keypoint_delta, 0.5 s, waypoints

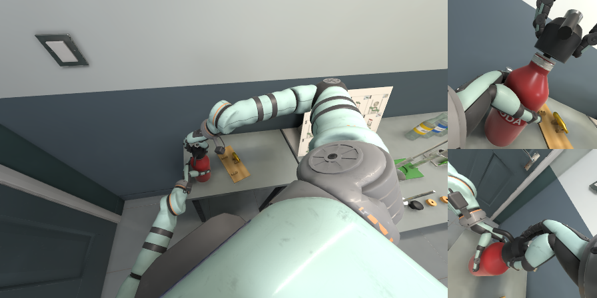R -86 455 323, 0 100 4, -99 -1 17, 42, tips 13 10 104, 17 64 105, 5 65 105. L -75 570 328, 78 27 56, 58 1 -82, 74, tips 14 -2 106, 19 -90 101, 5 -86 106. Base. Head -36 52. Camera 668, 2 81 59, 100 -3 0

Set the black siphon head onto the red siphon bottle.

R499508500484501504515501499t504541485i499471490m501487496 L500504500491500512509500487t495463497i499512503m499522499 B500500500 E500500
